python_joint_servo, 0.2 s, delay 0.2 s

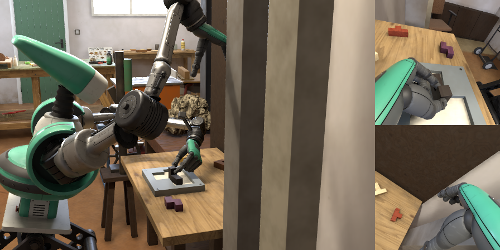R joints 139 43 -65 78 -95 115 -146, 479 -244 434, 0 0 -100, 100 0 0, 96, tips 15 -12 123, 21 106 124, 4 106 125, -13 107 122, -28 104 102. L joints 96 40 -89 79 145 -84 -27, 451 71 50, -75 -16 -65, -21 98 0, 7, tips 15 -31 124, 16 -62 125, 6 -44 69, -10 -40 61, -21 -39 56. Torso joints 180. Base. Camera 52 -1394 584, 28 93 -24, 96 -29 0
right.servo_j([2.430, 0.755, -1.131, 1.368, -1.662, 2.003, -2.550])
right.gripper.move(0.096)
right.move_thumb(0.015, -0.012, 0.123)
right.move_index(0.021, 0.106, 0.124)
right.move_middle(0.004, 0.106, 0.125)
right.move_ring(-0.013, 0.107, 0.122)
right.move_little(-0.028, 0.104, 0.102)
left.servo_j([1.673, 0.700, -1.550, 1.370, 2.534, -1.463, -0.480])
left.gripper.move(0.007)
left.move_thumb(0.015, -0.031, 0.124)
left.move_index(0.016, -0.062, 0.125)
left.move_middle(0.006, -0.044, 0.069)
left.move_ring(-0.010, -0.040, 0.061)
left.move_little(-0.021, -0.039, 0.056)
torso.move(0.180)
base.move(0.000, 0.000, 0.000)

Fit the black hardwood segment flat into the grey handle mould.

right.servo_j([2.430, 0.756, -1.130, 1.369, -1.661, 2.003, -2.549])
left.servo_j([1.695, 0.720, -1.534, 1.408, 2.521, -1.453, -0.464])
left.gripper.move(0.000)
left.move_thumb(0.019, -0.066, 0.108)
left.move_index(0.023, -0.025, 0.106)
left.move_middle(0.006, -0.044, 0.065)
left.move_ring(-0.010, -0.040, 0.058)
left.move_little(-0.021, -0.040, 0.053)
